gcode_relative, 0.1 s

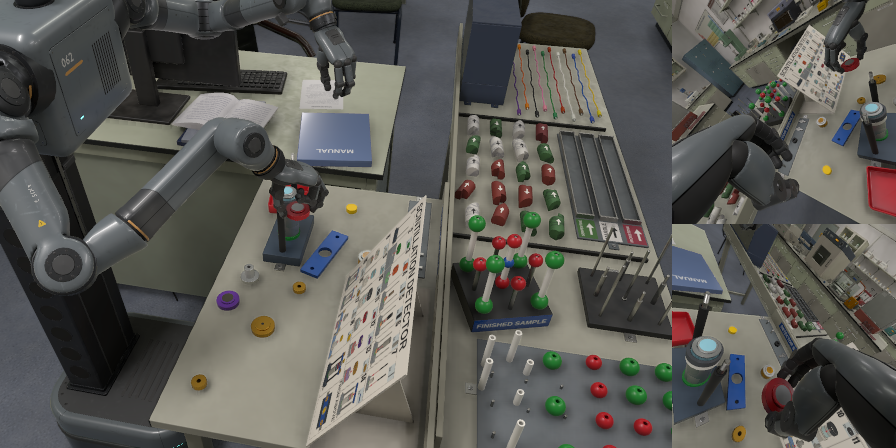R 539 -50 221, 1 -1 -100, 80 60 0, 43, tips 17 15 123, 26 75 125, 6 75 124, -13 42 57. L 546 292 309, 0 0 -100, -76 65 0, 24, tips 17 -26 123, 25 -67 124, 6 -67 125, -13 -40 67. Base. Camera 769 -923 958, -13 74 -66, 98 18 2

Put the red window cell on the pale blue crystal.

T1 G91 G1 X-5.9 Y20.6 Z8.2 A-0.1 B0.0 C-1.4 S28.5
